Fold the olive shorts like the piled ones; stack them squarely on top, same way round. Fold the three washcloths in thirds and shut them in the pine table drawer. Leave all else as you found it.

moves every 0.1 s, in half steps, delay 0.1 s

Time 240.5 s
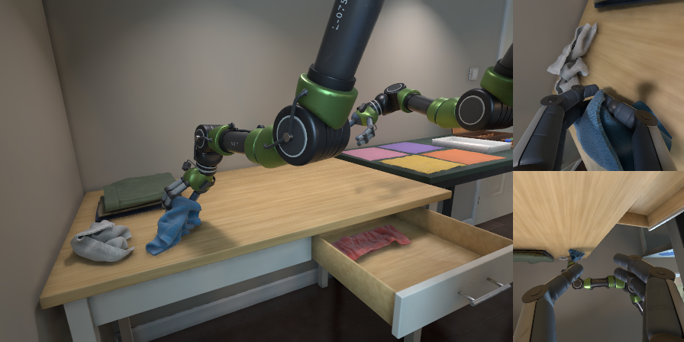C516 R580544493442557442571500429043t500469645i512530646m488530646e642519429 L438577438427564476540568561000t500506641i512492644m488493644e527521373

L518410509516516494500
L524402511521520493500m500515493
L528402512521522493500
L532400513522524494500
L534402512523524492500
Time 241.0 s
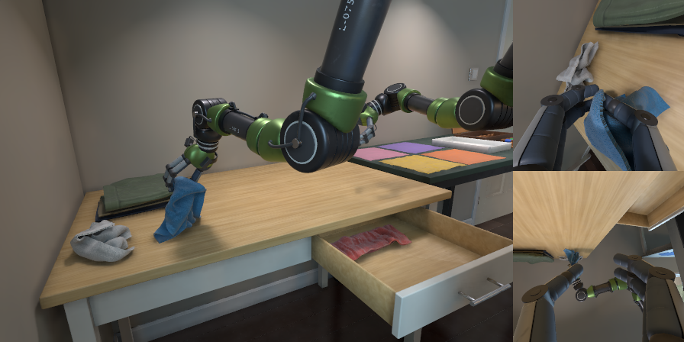C516 R580544493442557442571500429043t500469645i512530646m488530646e642519429 L442560441428569492550559563000t500506641i512492644m488493644e529523368

L536404512523524492500
L540406513523524492500
L544410514523524492500
L548412513523522492500
L550412514522522494500
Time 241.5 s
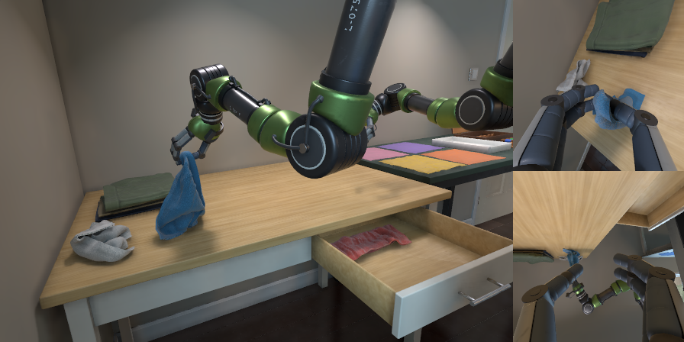C516 R580544493442557442571500429043t500469645i512530646m488530646e642519429 L450542444433572515563546562000t500506641i512493644m488494644e531524365

L554414515523522492500
L556416516523524492500
L560418515523524492500
L562420515523524492500
L566424516523524492500
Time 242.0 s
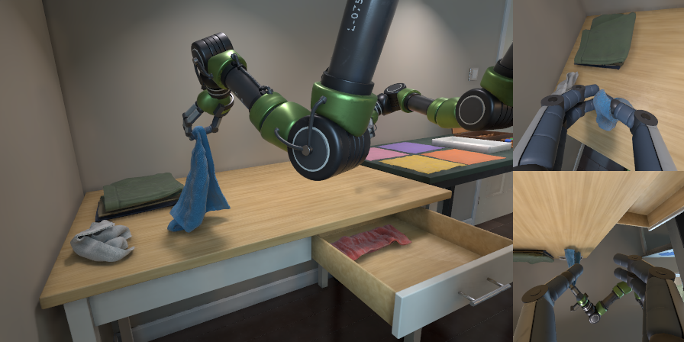C516 R580544493442557442571500429043t500469645i512530646m488530646e642519429 L461525448440572536575533558000t500506641i512493644m488494644e531525364

L568426517523524492500
L572430518523524492500
L574432517523524492500
L576436517523524492500
L578440518523526492500
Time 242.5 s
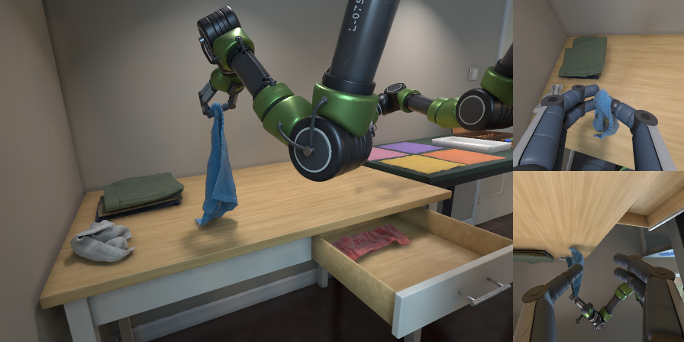C516 R580544493442557442571500429043t500469645i512530646m488530646e642519429 L474512452451568555584521549000t500506641i512493644m488494644e532525364

L580444518523524492500
L582446519523524492500
L584448519523524492500
L586452520523524492500
L588456518523524492500
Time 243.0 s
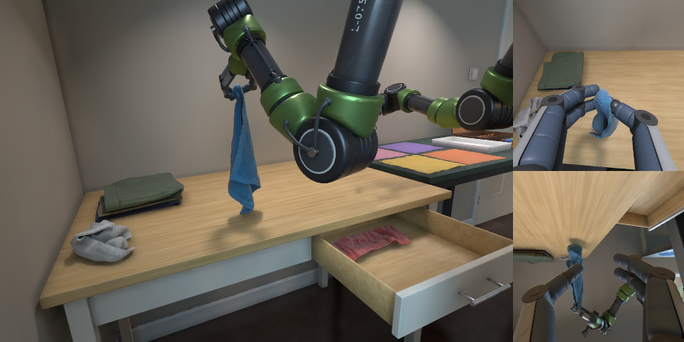C516 R580544493442557442571500429043t500469645i512530646m488530646e642519429 L490501457465560572592510537000t500506641i512493644m488494644e534525363

L590460519523524492500
L592464520523524492500
L592468520523524492500
L594472520523524492500
L595476518519520493500
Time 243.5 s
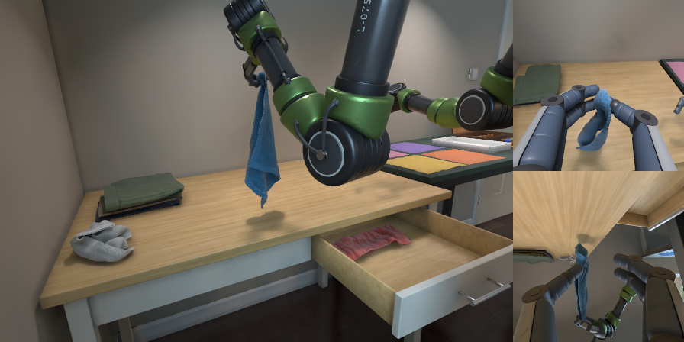C516 R580544493442557442571500429043t500469645i512530646m488530646e642519429 L508494461480550584597501523000t500506641i512493644m488494644e538526360

L596478521514516496500
L598480519
L598484521
L592488520502502499500
L584492517
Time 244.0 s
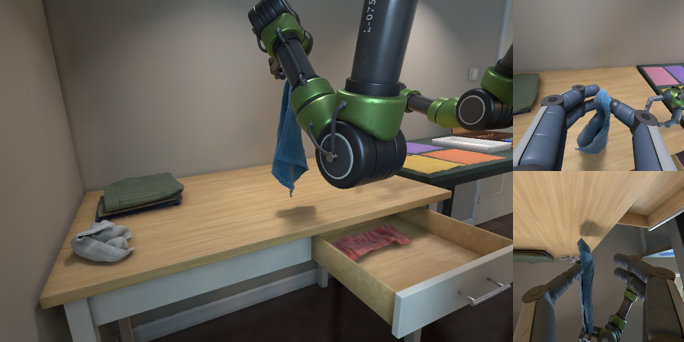C516 R580544493442557442571500429043t500469645i512530646m488530646e642519429 L526490466488544589599497515000t500506641i512493644m488494644e543527359

L573496512
L561498511
L546500507
L534500505
L522498502
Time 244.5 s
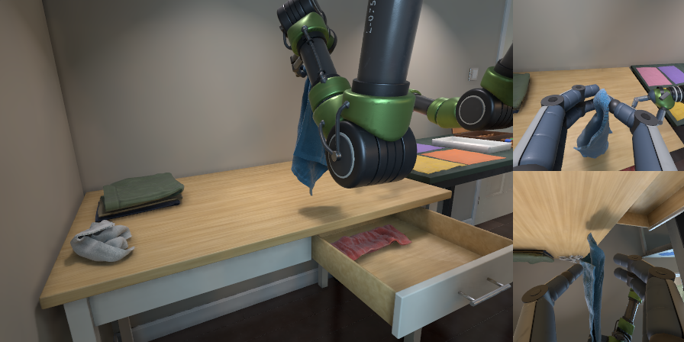C516 R581544493442557442571500429043t500469645i512530646m488530646e642519429 L539489469488544589599496515000t500506641i512493644m488494644e545527358

hold
L505498497
hold
hold
hold
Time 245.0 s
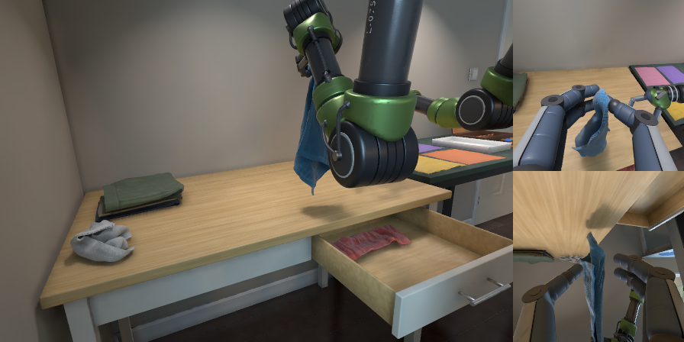C516 R581544494442557442571500429043t500469645i512530646m488530646e642519429 L541489469488544589599496515000t500506641i512493644m488494644e545527358

hold
L499500498
hold
hold
hold
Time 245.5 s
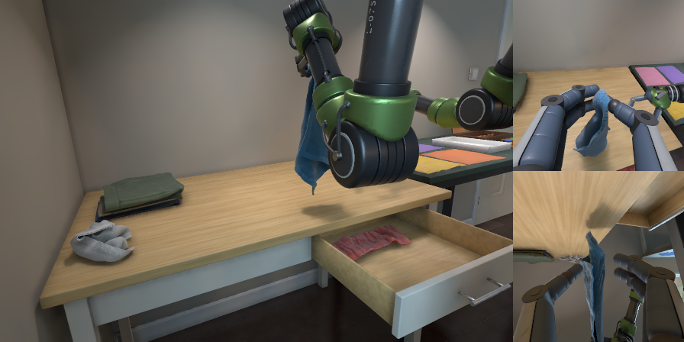C516 R581544493442557442571500429043t500469645i512530646m488530646e642519429 L541489469488544589599496515000t500506641i512493644m488494644e545527358

hold
hold
hold
hold
hold
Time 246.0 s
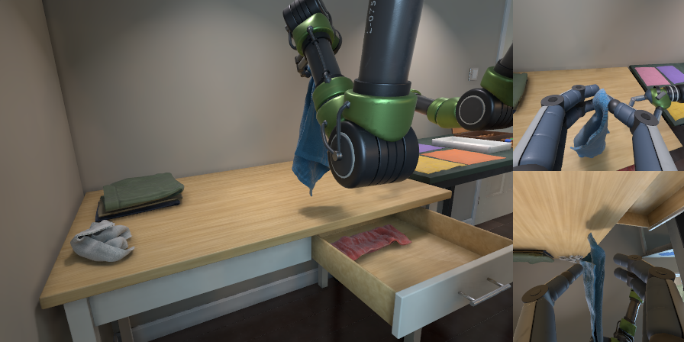C516 R581544493442557442571500429043t500469645i512530646m488530646e642519429 L541489469488544589599496515000t500506641i512493644m488494644e545527358

hold
hold
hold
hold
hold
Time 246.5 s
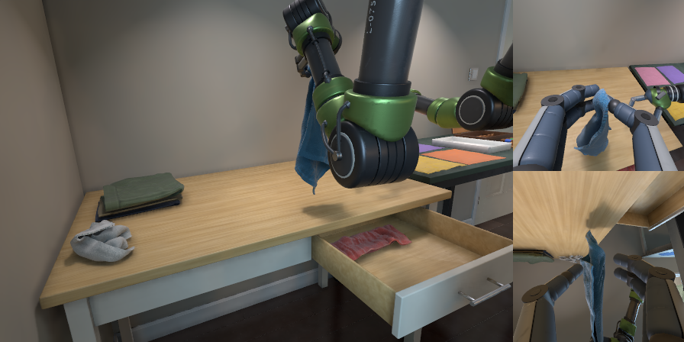C516 R581544493442557442571500429043t500469645i512530646m488530646e642519429 L541489469488544589599496515000t500506641i512493644m488494644e545527358

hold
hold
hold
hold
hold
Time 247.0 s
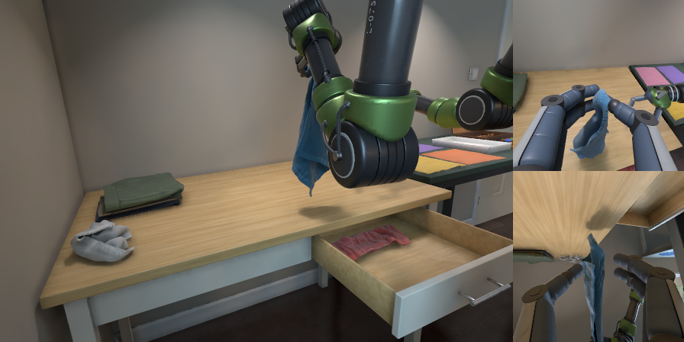C516 R581544493442557442571500429043t500469645i512530646m488530646e642519429 L541489469488544589599496515000t500506641i512493644m488494644e545527358

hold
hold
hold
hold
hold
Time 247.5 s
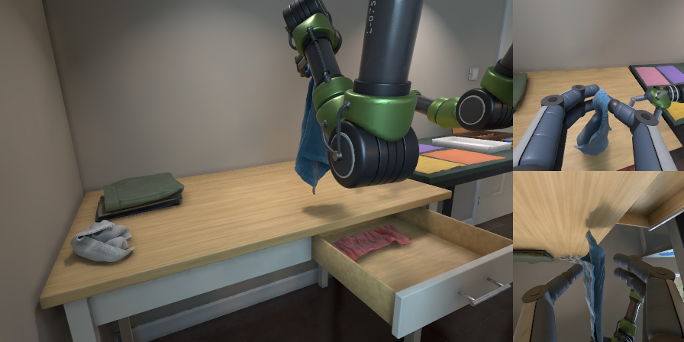C516 R581544493442557442571500429043t500469645i512530646m488530646e642519429 L541489469488544589599496515000t500506641i512493644m488494644e545527358

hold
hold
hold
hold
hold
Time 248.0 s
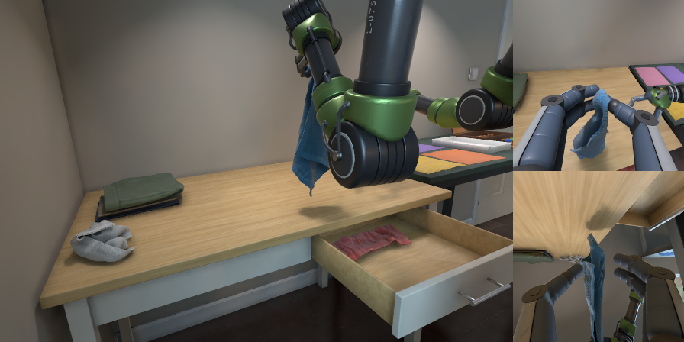C516 R581544493442557442571500429043t500469645i512530646m488530646e642519429 L541489469488544589599496515000t500506641i512493644m488494644e545527358

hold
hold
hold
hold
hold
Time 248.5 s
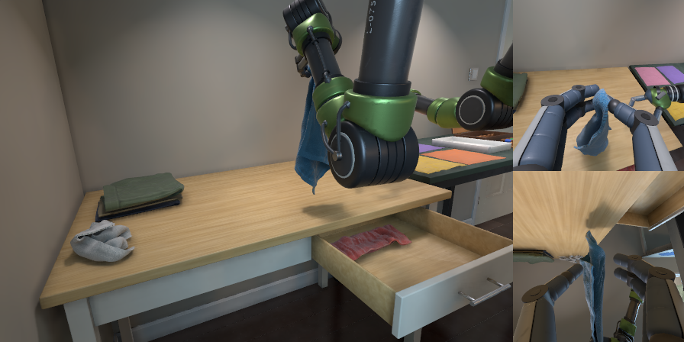C516 R581544493442557442571500429043t500469645i512530646m488530646e642519429 L541489469488544589599496515000t500506641i512493644m488494644e545527358

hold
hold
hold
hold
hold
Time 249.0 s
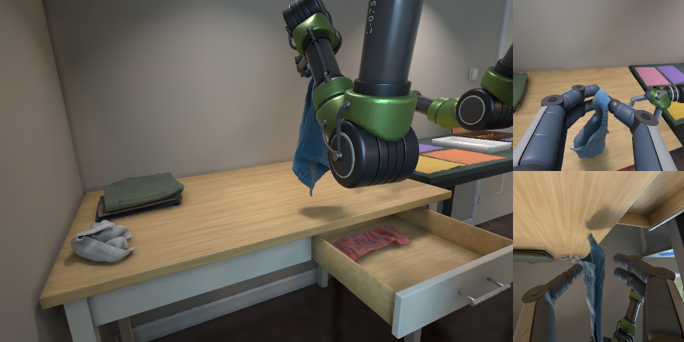C516 R581544493442557442571500429043t500469645i512530646m488530646e642519429 L541489469488544589599496515000t500506641i512493644m488494644e545527358

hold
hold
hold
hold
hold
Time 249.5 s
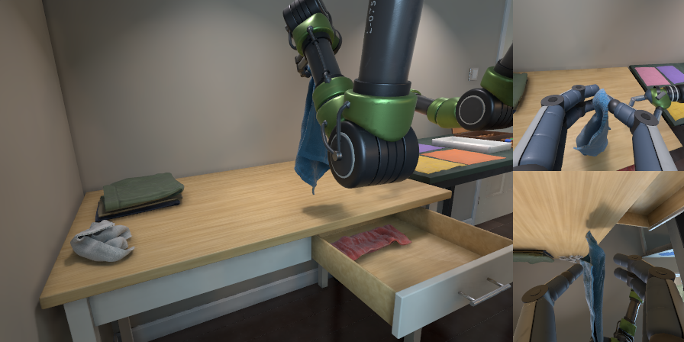C516 R581544493442557442571500429043t500469645i512530646m488530646e642519429 L541489469488544589599496515000t500506641i512493644m488494644e545527358

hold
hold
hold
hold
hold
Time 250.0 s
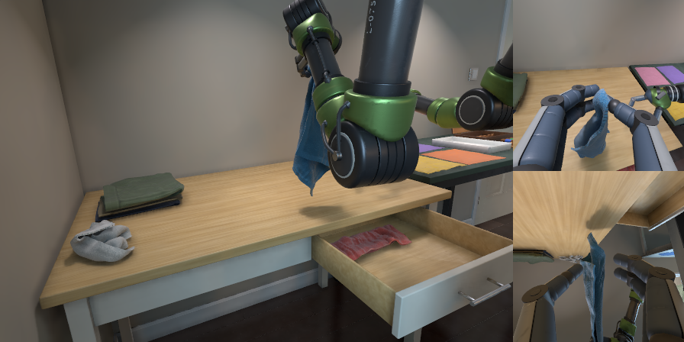C516 R581544493442557442571500429043t500469645i512530646m488530646e642519429 L541489469488544589599496515000t500506641i512493644m488494644e545527358

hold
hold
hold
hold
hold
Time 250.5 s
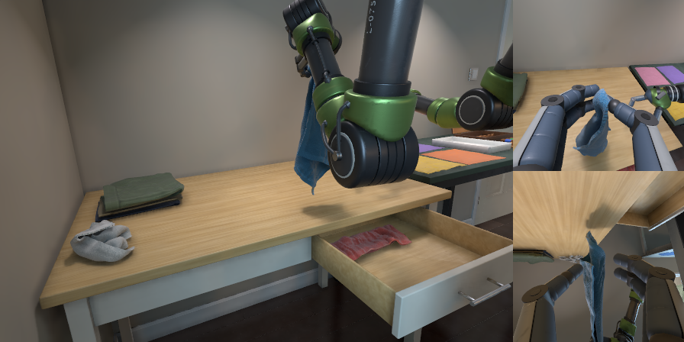C516 R581544493442557442571500429043t500469645i512530646m488530646e642519429 L541489469488544589599496515000t500506641i512493644m488494644e545527358

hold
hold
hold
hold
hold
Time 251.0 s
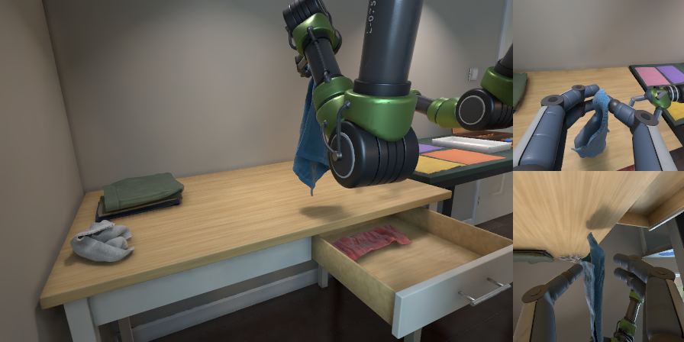C516 R581544493442557442571500429043t500469645i512530646m488530646e642519429 L541489469488544589599496515000t500506641i512493644m488494644e545527358

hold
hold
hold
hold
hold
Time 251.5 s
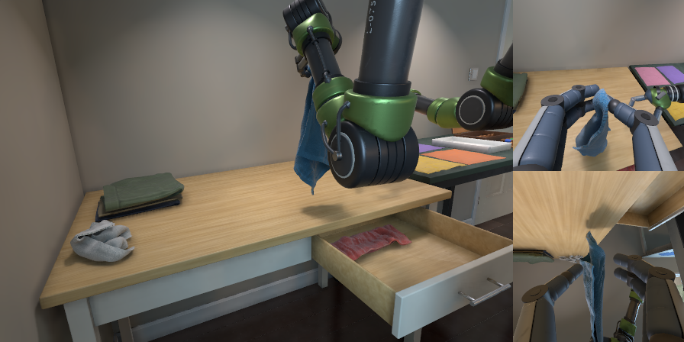C516 R581544493442557442571500429043t500469645i512530646m488530646e642519429 L541489469488544589599496515000t500506641i512493644m488494644e545527358

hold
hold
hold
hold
R499498496501500502500t500505500i500496500m500496500
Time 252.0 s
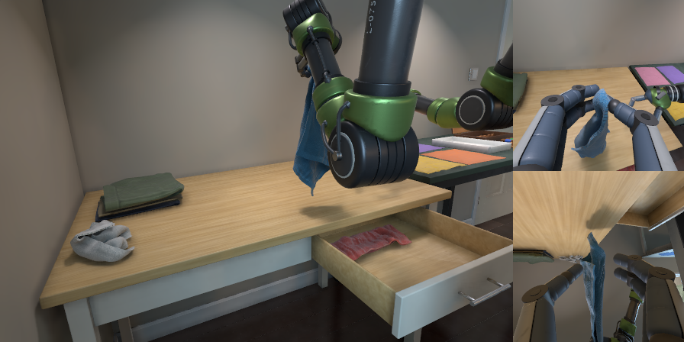C516 R581544493442557442571500429043t500469645i512530646m488530646e642519429 L541489469488544589599496515000t500506641i512493644m488494644e545527358

R496498493505502505500
R491498489507504510500i500496500m500496500
R485498486510506515500t500504500i500496500m500496500
R481498480511508520500t500505499
R477500477512510524500t500502500
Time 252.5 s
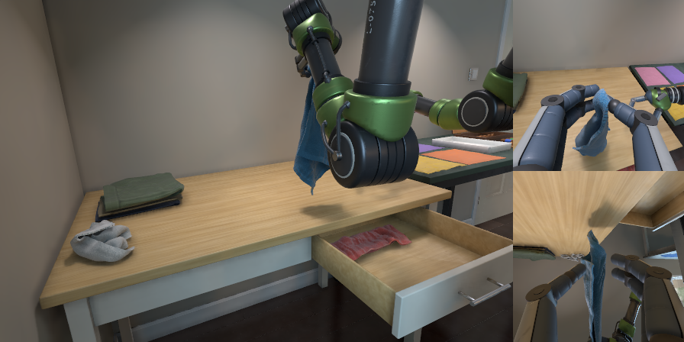C516 R579544492438556445569507428033t500475645i512525646m488525646e643521425 L541489469488544589599496515000t500506641i512493644m488494644e545527358

R472500474513512527500t500505499i500496500m500496500
R471500471515512529500t500510497i500492498m500492498
R467500468512512530500t500499500i500500501m500500501
R467500468512512530500i500502501m500502501
R464502467510514530500t500493502i500504501m500504501
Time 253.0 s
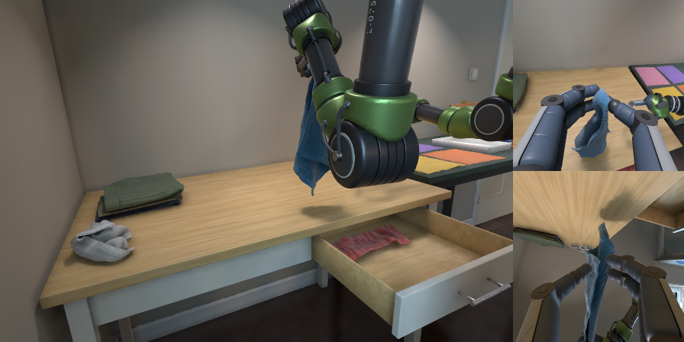C516 R573544488425548455561525425022t500481644i512520646m488520646e645525414 L541489469488544589599496515000t500506641i512493644m488494644e545527358

R464502467508514529500
R461502468504510524500
R461502468
R459502470498504508500
R459504470495502503500
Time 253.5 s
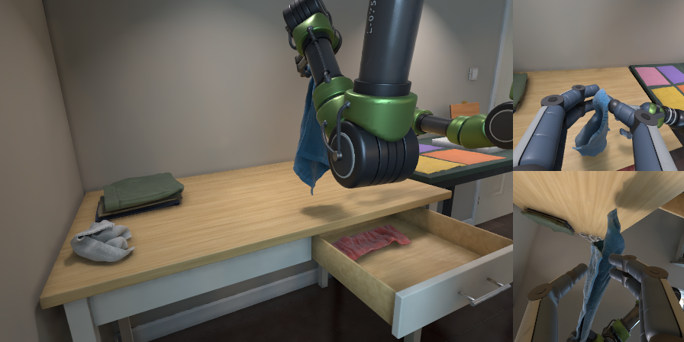C516 R566545482415537462551537422030t500476645i512523647m488523647e645526406 L541489469488544589599496515000t500506641i512493644m488494644e545527358

R456502471494502500500
R458502474492500498500
R461502477493500496500
R465502478
R473502484495500496500
